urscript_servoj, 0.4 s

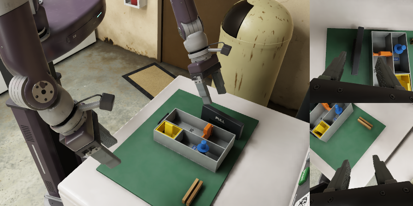R joints 50 11 61 85 64 34 42, 375 -387 199, 45 24 -86, 49 -87 1, 50. L joints -21 51 28 74 139 8 35, 574 -35 136, 46 -28 -84, -49 -87 2, 66. Torso joints 942. Camera 577 -749 680, -21 74 -64, 96 27 0
servoj([0.8675, 0.1884, 1.0645, 1.4883, 1.1227, 0.5860, 0.7417]) # right
rq_move(118) # right
servoj([-0.3730, 0.8956, 0.4873, 1.2950, 2.4179, 0.1378, 0.6146]) # left
rq_move(76) # left
set_torso([0.942])

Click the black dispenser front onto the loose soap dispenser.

servoj([0.8683, 0.1911, 1.0603, 1.4894, 1.1163, 0.5846, 0.7473]) # right
servoj([-0.3803, 0.9540, 0.4198, 1.2790, 2.3994, 0.0988, 0.6596]) # left
